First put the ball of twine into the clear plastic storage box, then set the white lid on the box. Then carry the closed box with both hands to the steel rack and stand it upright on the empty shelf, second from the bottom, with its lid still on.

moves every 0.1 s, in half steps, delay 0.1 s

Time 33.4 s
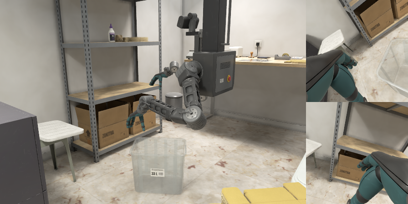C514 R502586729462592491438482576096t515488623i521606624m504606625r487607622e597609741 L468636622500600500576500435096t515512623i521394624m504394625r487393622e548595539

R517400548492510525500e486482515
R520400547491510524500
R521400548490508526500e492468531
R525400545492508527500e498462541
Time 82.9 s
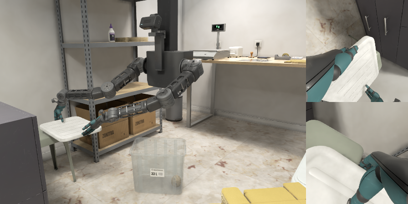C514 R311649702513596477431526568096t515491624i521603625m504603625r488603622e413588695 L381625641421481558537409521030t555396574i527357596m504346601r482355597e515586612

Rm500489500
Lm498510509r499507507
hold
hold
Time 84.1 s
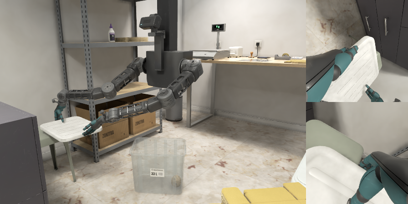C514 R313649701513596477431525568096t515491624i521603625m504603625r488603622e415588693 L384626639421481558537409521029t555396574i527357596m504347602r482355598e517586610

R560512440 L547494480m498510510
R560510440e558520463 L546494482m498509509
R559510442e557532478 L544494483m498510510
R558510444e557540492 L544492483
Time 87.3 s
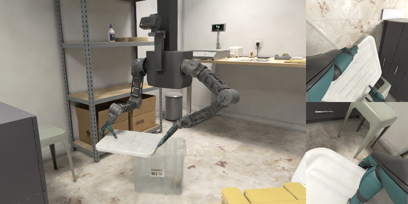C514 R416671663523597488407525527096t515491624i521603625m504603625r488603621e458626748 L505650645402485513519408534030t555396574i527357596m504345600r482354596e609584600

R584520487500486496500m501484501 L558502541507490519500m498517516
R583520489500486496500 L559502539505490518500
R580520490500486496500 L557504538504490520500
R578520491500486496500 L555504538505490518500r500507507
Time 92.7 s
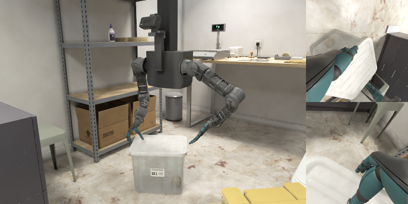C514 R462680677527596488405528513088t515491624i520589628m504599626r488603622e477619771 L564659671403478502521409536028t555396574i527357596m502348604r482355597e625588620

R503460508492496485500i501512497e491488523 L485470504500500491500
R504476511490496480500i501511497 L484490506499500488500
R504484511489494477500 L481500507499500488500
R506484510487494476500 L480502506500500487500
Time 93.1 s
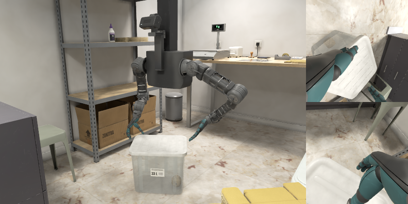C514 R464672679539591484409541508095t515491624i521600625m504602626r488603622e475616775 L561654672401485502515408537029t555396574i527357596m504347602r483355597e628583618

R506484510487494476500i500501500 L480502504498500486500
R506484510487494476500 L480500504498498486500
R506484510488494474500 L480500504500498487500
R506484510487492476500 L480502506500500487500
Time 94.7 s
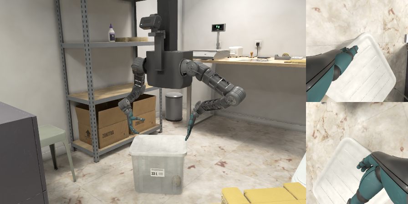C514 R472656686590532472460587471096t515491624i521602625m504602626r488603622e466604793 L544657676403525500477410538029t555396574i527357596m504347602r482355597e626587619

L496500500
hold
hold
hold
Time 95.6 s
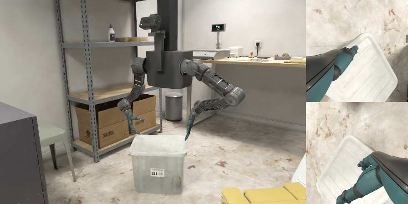C514 R472656686592529473463588469089t547510625i522614621m504613624r487607620e465603793 L543657676404527500475411538029t555396574i527357596m504347602r482355597e625588619

Rt500580454i504523479m500529484r496532480
Ri502510490m500514488r497522483
Rt481524486i501503496m500506493r498509491
Rt489508496i500503496r499504496
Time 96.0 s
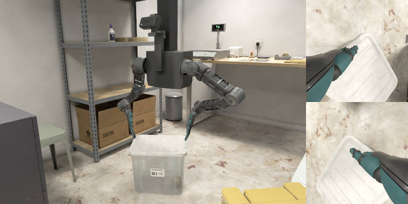C514 R472656686592529473463588469033t564598578i527642600m504650606r483642600e465603793 L543657676404527500475411538029t555396574i527357596m504347602r482355597e625588619

Rt493503499i500502498
R501504503i500502497 L499504502
R500510504i500502497 L500508504
R500512504t500501499 L500510504
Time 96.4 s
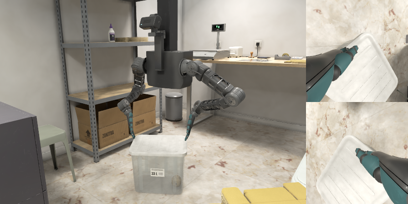C514 R472656686592529473463588469030t555603575i527643598m504653602r482645598e465603793 L543657676404527500475411538029t555396574i527357596m504347602r482355597e625588619

R500510504 L498510504
R500510504 L498510504499500497500
R500510504i500500501 L499508506
R500510504 L499508506
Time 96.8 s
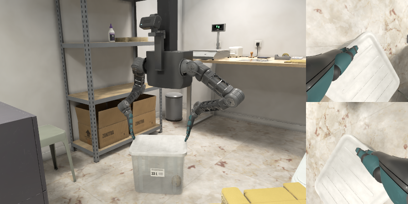C514 R472659687592529473463588469030t555604575i526644596m504653602r482645598e465603793 L543659677404528500474411539029t555396574i527357596m504347602r482355597e624590620

R500510504 L500510504
R501512503i501500500 L500510504
R501510503i500499500 L500510504
R500510504 L500510504498498499500
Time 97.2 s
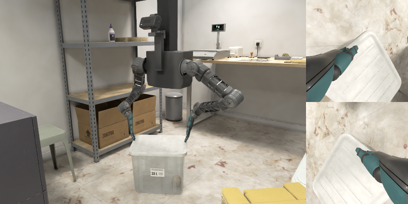C514 R473661688592529473463588469030t555604575i527644597m504653602r482645598e466603794 L543661678404528500474412539029t555396574i527357596m504347602r482355597e624592621

R500510504 L498510504
R500510504i500501499 L498510504
R500510504 L497510505
R500510504m501499502 L497512505m498499499r498500499
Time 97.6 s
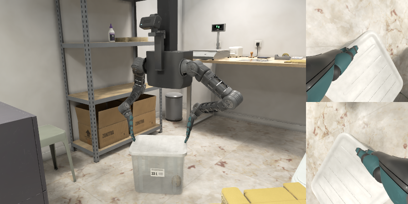C514 R473663689592529473463588469029t555604575i527643596m504653602r482644598e466603794 L543663679404529498473412539029t555396574i527357596m506348602r484355598e623593622

R502512505 L499512506
R502514505m499500500r499501499 L500510504m496499500
R502514505m498502498 L498510504500500500500r499500500
R504512506 L497512505m494499499r499499500
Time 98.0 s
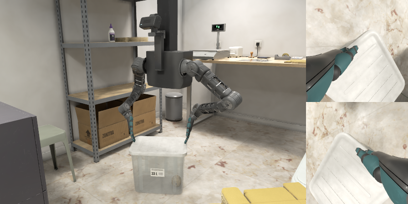C514 R472665690591530473462587468029t555604575i527644596m506651604r483644599e467602794 L542665680404529498472413540029t555396574i527357596m508348603r482356597e622595623

R504510506m497503497r498502497
R502508505m496503497 Lm493497496
Rm496503496r497502497 Lm493498497r498501500
Rm495503496r497502498 Lr498502501
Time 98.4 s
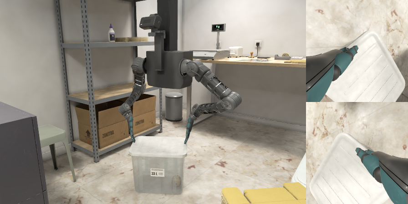C514 R472666690591530473462587468029t555604575i527644596m507651605r484643599e467602794 L542666680405531498471413541029t555396574i527357596m507348603r483356599e622596624

Rm495504495r496502498 Lm492498497r498501500
R499492506m495504494 L504490502r498497497e499496493
R493476505m495505493r496503496 L509474500r500497497
R472472507m498502496 L527472495m498498498r501499499
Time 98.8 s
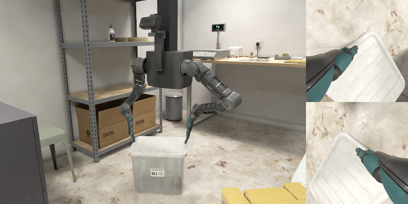C514 R472664691591530473462587468030t555604575i527644596m502653603r481645597e467602795 L543664680405530498471413540029t555396574i527357596m500346601r481355597e622596624

R450482507m502500499r501500500 L550482493m504500500
R438506513493498501500m503500500r502499502 L564506495493502501500m505501501
R435530520484496506500m503499500r502499502 L566528501482504500500
R447548528476494508500m501499500 L557546512476506500500
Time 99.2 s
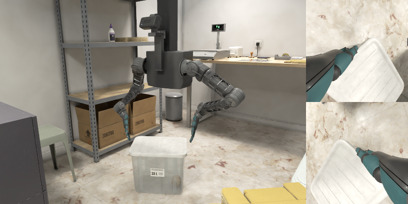C514 R461663692592529473462586465028t555604575i527644596m504651605r482645597e462601795 L554663679405530498472414544029t555396574i527357596m503347601r482355598e626590622

R461558530472492511500 L541556517470508499500
R474562527470492512500m500504494 L531562519466508497500e477552542
R476564522469490514500 L527562517466508497500e475554548
R481564516469490514500 L520562510466508497500e477548549
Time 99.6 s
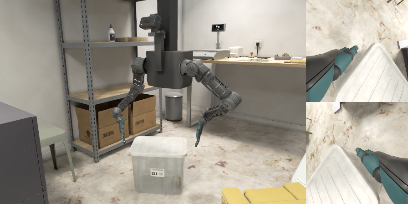C514 R453675698591530471459573445027t555604575i527644596m504649608r482645598e463602794 L563676683405530497475427564029t555396574i527357596m504347601r482355598e624597629

R486562511467492513500 L515562505466508497500e477544549
R491562505467492513500 L511564501467510495500
R495564497469490514500 L504564497467510495500
R501564489469490514500 L494562488466508497500
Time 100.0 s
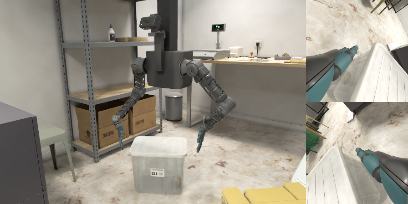C514 R450689700590531469457553427028t555604575i527644596m504650606r482645598e466608788 L566689684405532495478447582029t555396574i527357596m504347601r482355598e618607640

R502562481469490514500m500499500 L486562482466508497500
R508562475469490514500m500503496 L481562480466508497500
R512562470469492514500m500504495 L478562476466508497500e449536546
R518560471472492513500 L475560477467508495500
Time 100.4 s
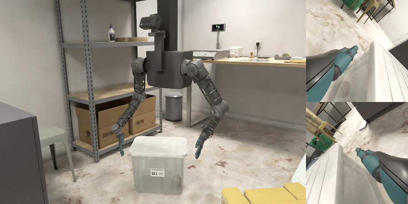C514 R451704695589532467459526413028t555604575i527644596m504649607r482645598e466620769 L562704679405532492483473595029t555396574i527357596m504347601r482355598e607617653

R523556471474492512500 L469556476471508495500
R534544474480494510500 L460546485478506496500
R547532480486496507500 L448534493486504498500
R552520489494496504500m500499500 L450520503492502498500
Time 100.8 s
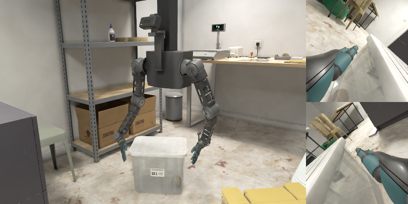C514 R457713689588532466461510409028t555604575i527644596m504650606r482645598e464624757 L555714675406532491487490599029t555396574i527357596m504347601r482355598e599621661

R547510494m500503496 L456510508
R537504498 L466504506
R526502497 L474502503
R522500495 L477500502
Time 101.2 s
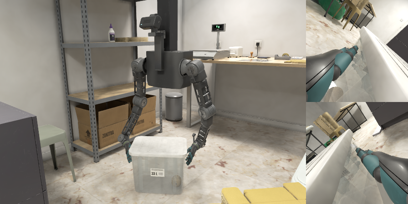C514 R466715688588532466462508408028t555604575i527644596m504650607r482645598e468625755 L546715676406533491488492599029t555396574i527357596m504347601r482355598e592623665

R521500497 L477500502
R519500498 L476500504
R519500498t502498502 L471500504i501500501
R517502497i500499501m500503495 Lt502503505i501500501
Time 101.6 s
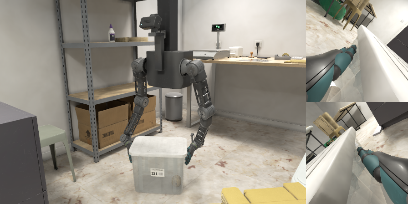C514 R470715688588532465461508408026t553606571i526644596m504651606r482645598e471625756 L544715677406532489486492599027t553393570i526355594m504347601r482355598e591624665

Rt504497503m501503495 L479502501
Rt504496505i501498503m501503495 Lt504505508i502503504
Rt504496506m501503495 Li503503503
Rt505495507i501497503m501503495 Lt503506509i503503503
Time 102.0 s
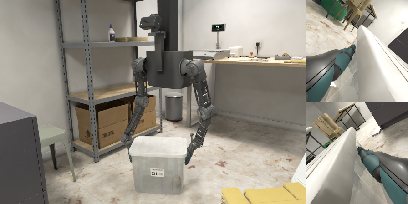C514 R470715687588532464459508409027t553607570i526645595m504652604r482645598e472625756 L543715677406532488484492598027t552392570i526354594m504347601r482355598e590624666

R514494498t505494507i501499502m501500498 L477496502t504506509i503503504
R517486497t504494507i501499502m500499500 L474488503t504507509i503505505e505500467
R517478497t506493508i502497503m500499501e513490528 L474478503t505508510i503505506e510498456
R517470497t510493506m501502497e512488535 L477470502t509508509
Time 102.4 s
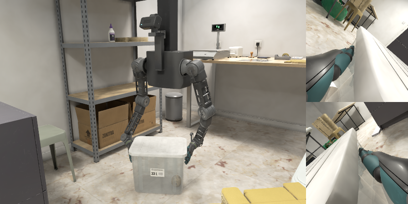C514 R470713687587531463459509409026t547607572i526645595m503651605r482645598e473624758 L543713677406532487484492598026t546392571i525355594m504347601r482355598e591624665

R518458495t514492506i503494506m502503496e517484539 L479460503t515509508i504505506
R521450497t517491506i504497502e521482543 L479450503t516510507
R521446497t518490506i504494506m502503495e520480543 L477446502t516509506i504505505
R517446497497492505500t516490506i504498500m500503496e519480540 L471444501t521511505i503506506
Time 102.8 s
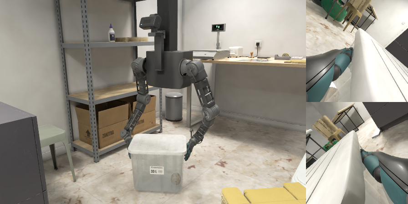C514 R469704687587531463458510410025t546607574i525643598m504651606r482645598e476621766 L542705676406531488484491598027t542392574i527355595m504347601r482355598e597622656

R507448499497494505500t518489506i505498500e513480537 L461446497497512496500t525512505
R499448502497494505500m499503496 L453448495497514496500t525513505i503507507
R486442502497496505500t523488505 L441442489497518496500t526513504i502507507
R477436502497498505500t525487505i503500499 L429434486497520496500t527514503
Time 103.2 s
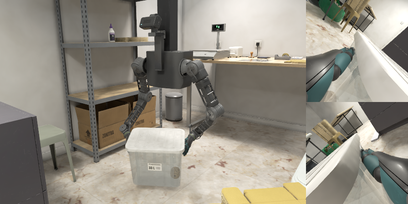C514 R466694688586531459454510412025t545607573i528644595m504651605r482645598e479617774 L538694675406532489486490599027t546393574i528356595m504347601r482355598e602619647

R472432502497498505500t526486505m500499500 L422430483497520496500t526514503i500507507
R468430502497498505500t527485505i501500500m500502497 L419428483497522496500t527515503e496480434
R468430502497500505500t527484506i499496506m500502496 L419428483497522496500i498507508e494480435
R468430502499500506500t527483505 L418428485497522496500t524515504e495480442
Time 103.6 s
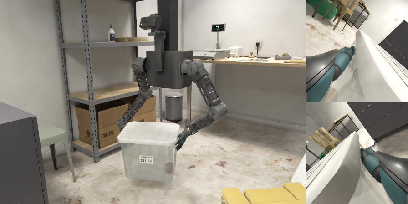C514 R455680690583530453448510415026t548608571i530645593m505652605r482645598e479612781 L526680671405531497494490599027t550393573i530357596m504347601r482355598e604615636

R470428503498500508500t528482505i498495507m500502496 L420426486495522497500t524516504i497507508e495480446
R472428502498498508500i497495506m500502495 L420424486495522497500t525517504i497507508e493478450
R473428500497498505500t527481504i497497504m500501499 L419424488495522496500t525517504i496506507e491480454
R471428500498498508500t524481505i497495505m500501498 L419424488495524496500t526518504e489480455
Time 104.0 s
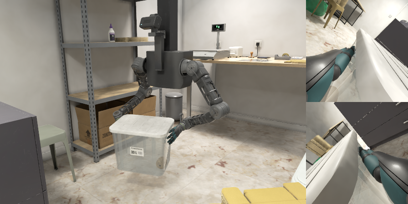C514 R444665692578530446441511420027t555606571i528644596m504653603r482645598e479607788 L514666667405531505501490599027t552394573i529357597m504347601r482355598e604611626

R471426500498498508500t524481506 L419424488495524496500t526518504i497506506e485482457
R473426500500498509500t522481507i498495505 L418424490494522495500t525519505i498505506e483484461
R476430500500496509500t520482507i498495506 L422426491494522495500t524519506i498505505e482486465
R479434499499496511500t521481507 L427430494494522495500t524520506e479486465
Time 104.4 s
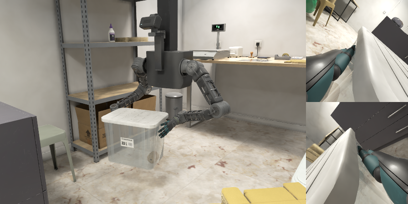C514 R433650694574529439434511426028t559605571i526643597m504653602r482645598e479603793 L501651663405530512509490599027t554394572i526358599m504347601r482355598e602608619

R487446494499494511500t520482508 L439442497494520495500t524519507i499504504
R497462492500492509500t520482508i500497504 L451458501494518495500t523519507
R508478488t519482509 L466474506494516495500t521518507i500503503
R517488488t520481509 L478486509
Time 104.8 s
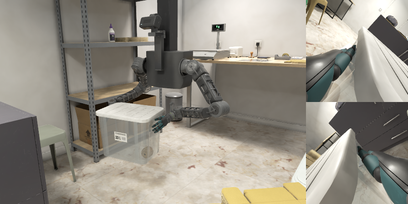C514 R426641695570528435430511430029t559604571i526643598m504654602r482645598e478600796 L492641661406530517515489598028t555395573i525358599m504347601r482355598e600606614

Ri501496504
Rt519482509 Lt519517508i501502503
Rt518482509 Li501502502
R518492486t517483510i501498502 L480490508t518517508
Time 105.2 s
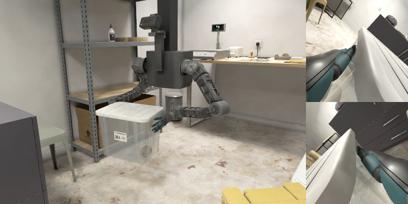C514 R427641695570528435430511430029t560604571i526642598m504654602r482645598e478600796 L493641661406529517515489598028t555395573i525358599m504347601r482355598e600605614

R519486487t515483510e487488505 L480484508t518516509e489492490
R520480485t514484510e487480505 L480476510t517516508i502501500e488482492
R520474485t515485509e488472503 L480470510e488474492
R520466485i502498502e489468504 L481464511t516515508i503500499e490468493
